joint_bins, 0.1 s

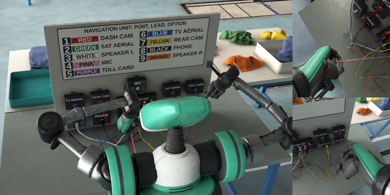R joints 135 86 -96 123 -89 82 -93, 462 -279 294, 11 53 -84, 79 -56 -25, 12, tips 17 28 106, 18 66 108, 6 43 75, -10 40 66, -21 39 59. L joints 121 47 -88 130 -83 94 -7, 400 67 223, 21 -57 -79, -14 -82 56, 0, tips 17 -43 107, 19 -51 108, 7 -45 63, -10 -43 56, -22 -42 51. Torso joints 204. Base. Camera -833 367 1272, 79 -23 -57, -25 -97 3

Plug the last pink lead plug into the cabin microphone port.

128 128 128 128 128 128 128 32 128 128 128 128 128 128 128 128 128 128 128 128 128 128 128 129 131 130 126 130 129 122 1 128 128 128 128 128 128 128 128 128 128 128 128 128 128 128 128 128 128 128
